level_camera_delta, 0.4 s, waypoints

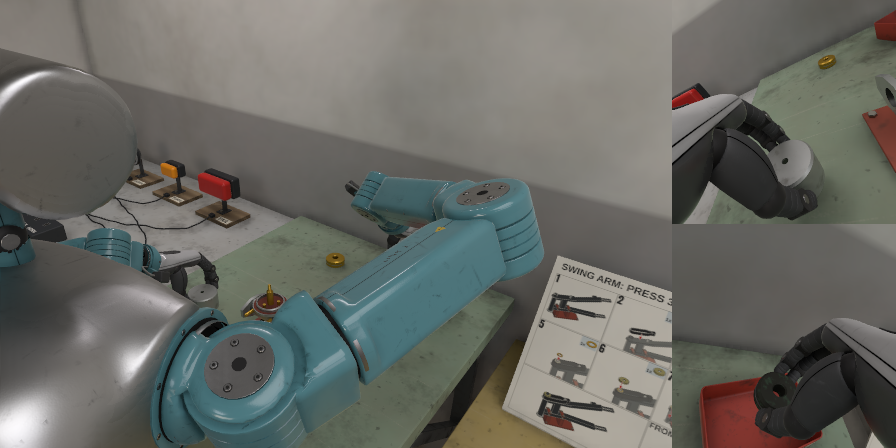R 147 501 823, -6 95 31, 92 -7 39, 38, tips 15 18 124, 21 72 125, 4 71 126. L -259 571 769, 30 95 8, -33 18 -93, 52, tips 16 -12 124, 20 -79 125, 4 -79 125. Base. Camera 1460, 0 47 88, 100 -1 0

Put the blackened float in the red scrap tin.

R515539507500501500486t501511498i500492498m500495499 L500500500500500500486t500481497i500510499m500506499 B500501500
